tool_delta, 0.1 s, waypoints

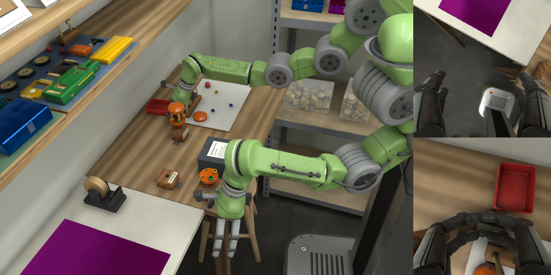R -200 948 1213, -43 90 3, 9 1 100, 0, tips 18 -8 130, 18 5 130, -18 14 130, -18 -13 130. L -22 828 578, -26 97 -2, -8 0 100, 126, tips 18 74 147, 18 -74 147, -18 -74 147, -18 74 147. Base. Camera 979, -4 66 75, 100 7 0

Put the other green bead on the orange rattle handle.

R510504484501500501501t500502499i500497498m500498499r500502499 L500499500 B500500500
